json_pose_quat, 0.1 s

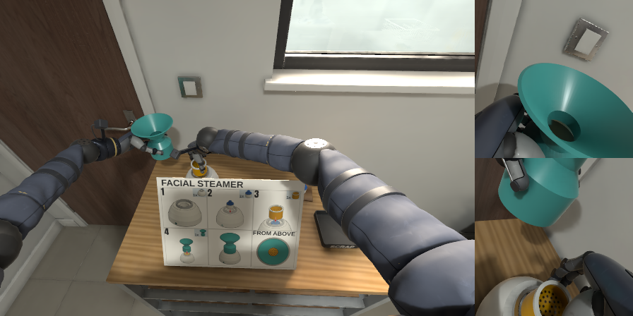R 705 13 137, 0 0 -100, 95 32 0, 49, tips 15 13 125, 24 77 126, 6 78 125, -10 40 62, -21 40 56. L 733 128 237, -9 -87 -48, -99 10 0, 72, tips 15 -6 124, 21 -93 125, 4 -95 125, -12 -95 121, -28 -90 109. Base. Head -12 45. Camera 130 -17 729, 69 -15 -71, -21 -98 0
{"right": {"position": [0.705, 0.013, 0.137], "rotation": [0.000, 0.582, 0.813, 0.001], "gripper": 0.049, "thumb": [0.015, 0.013, 0.125], "index": [0.024, 0.077, 0.126], "middle": [0.006, 0.078, 0.125], "ring": [-0.010, 0.040, 0.062], "little": [-0.021, 0.040, 0.056]}, "left": {"position": [0.733, 0.128, 0.237], "rotation": [0.377, 0.577, -0.640, 0.341], "gripper": 0.072, "thumb": [0.015, -0.006, 0.124], "index": [0.021, -0.093, 0.125], "middle": [0.004, -0.095, 0.125], "ring": [-0.012, -0.095, 0.121], "little": [-0.028, -0.090, 0.109]}, "base": [0.000, 0.000, 0.000], "head": [-0.210, 0.786]}

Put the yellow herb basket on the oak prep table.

{"right": {"position": [0.704, 0.001, 0.159], "gripper": 0.034, "thumb": [0.016, 0.031, 0.122], "index": [0.023, 0.067, 0.124], "middle": [0.006, 0.068, 0.123], "ring": [-0.010, 0.040, 0.059], "little": [-0.021, 0.040, 0.054]}, "left": {"gripper": 0.058, "thumb": [0.018, -0.054, 0.112], "index": [0.021, -0.064, 0.123], "middle": [0.004, -0.079, 0.124], "ring": [-0.011, -0.087, 0.122]}, "head": [-0.209, 0.783]}
